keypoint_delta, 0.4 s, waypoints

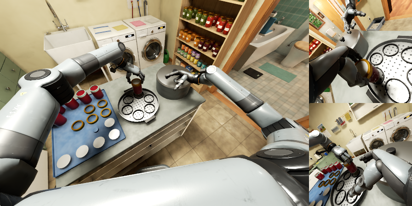R 103 441 484, -86 42 -29, -32 0 95, 96, tips 17 -13 122, 29 102 125, 6 107 124, -13 40 67. L -130 490 543, 0 100 0, -99 0 -12, 65, tips 17 -7 124, 27 -89 125, 6 -89 125, -14 -43 56. Camera 643, 0 81 59, 100 0 0

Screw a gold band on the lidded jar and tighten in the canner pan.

R500500499498499505501499497t500500500i500504498m500501500r500501499 L502522495515500502485501498t502476497i500513500m499514498r500500500
